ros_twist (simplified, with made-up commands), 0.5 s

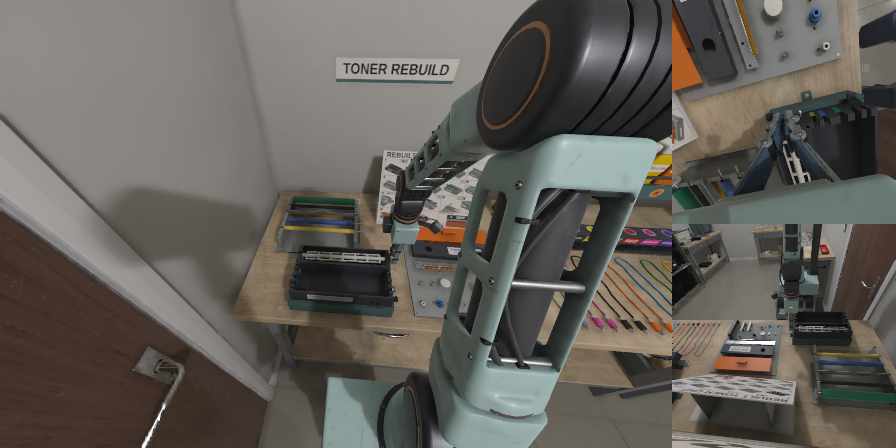R 443 -5 989, 3 -2 -100, -100 0 -3, 4. Base. Camera 1 141 1560, 71 6 -70, 8 -100 0

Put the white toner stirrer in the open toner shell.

twist: {linear: {x: 0.000, y: -0.003, z: -0.026}, angular: {x: 0.05, y: 0.00, z: 0.00}}
gripper: {position: 0.000}
cmd_vel: {linear: {x: 0.000, y: 0.000}, angular: {z: 0.000}}
